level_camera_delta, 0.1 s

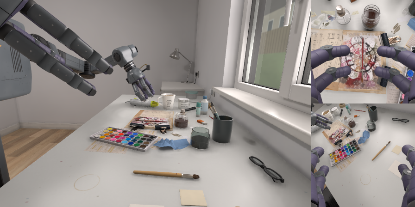R -152 1 340, 50 59 64, 64 25 -73, 151, tips 22 -87 176, 22 87 176, -22 87 176, -22 -87 176. L -27 185 894, 55 83 -6, -10 0 -99, 46, tips 22 33 157, 22 -32 156, -22 -33 156, -22 32 156. Camera 1064, 0 23 97, 100 -1 0

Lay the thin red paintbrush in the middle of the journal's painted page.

R500500500 L487456501500500501501t500500499i500500500m500500500r500500500
